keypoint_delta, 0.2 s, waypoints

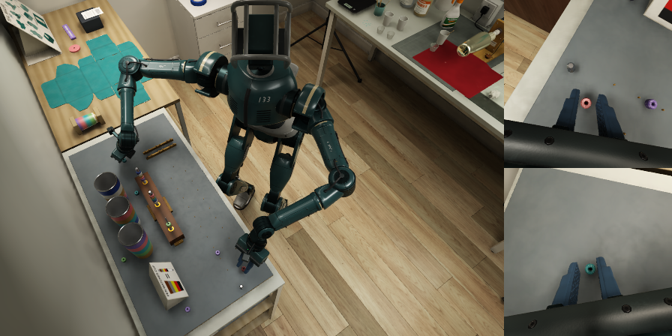R -587 1229 849, -45 87 22, 45 0 89, 26. L -39 1228 355, -34 86 -37, -75 -1 67, 26. Base. Camera 1287, -1 84 54, 100 1 0

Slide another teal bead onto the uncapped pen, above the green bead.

R500515500500500500500500500 L500500500501501500500501500 B500500500
